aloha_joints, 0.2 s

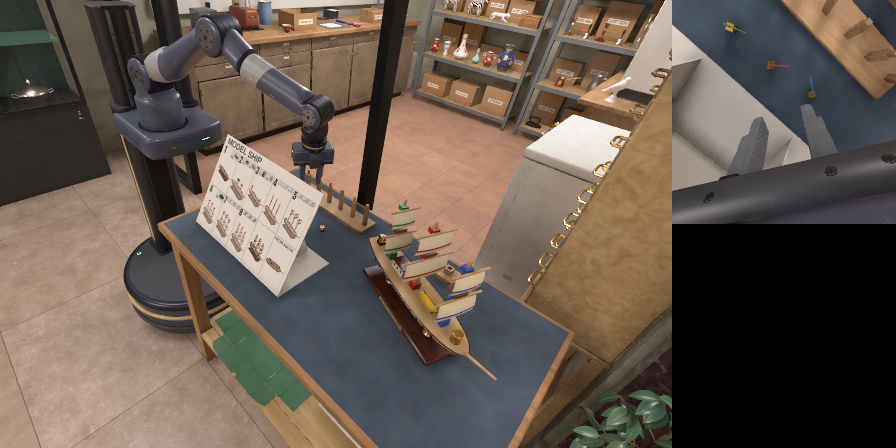R joints -12 68 38 6 82 42, 655 153 951, -15 8 -99, 52 86 -1, 37. Torso joints 576. Base. Camera 1306 -478 1506, -51 60 -62, 72 69 8
[-0.212, 1.193, 0.656, 0.110, 1.425, 0.733, 0.33, 0.576, 0.000, 0.000, 0.000]

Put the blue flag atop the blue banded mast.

[-0.247, 1.305, 0.611, 0.062, 1.287, 0.825, 0.33, 0.576, 0.000, 0.000, 0.000]
